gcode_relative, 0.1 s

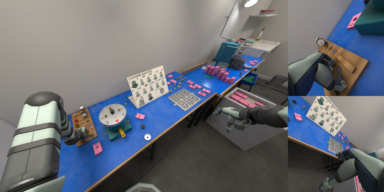R 442 -366 1076, 0 -1 -100, 99 16 -1, 81, tips 13 -10 103, 18 89 104, 3 90 105, -11 90 102. L 432 457 810, 4 2 -100, -86 -50 -4, 20, tips 13 -17 90, 14 -62 91, 5 -37 63, -9 -34 56. Base. Camera 136 5 1503, 74 6 -67, 8 -100 0

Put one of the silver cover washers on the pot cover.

T2 G91 G1 X0.0 Y0.0 Z0.0 A0.0 B0.0 C0.0 S17.5
T2 M100 (thumb) 0.9 -4.1 0.3
T2 M100 (index) 0.0 3.1 1.0
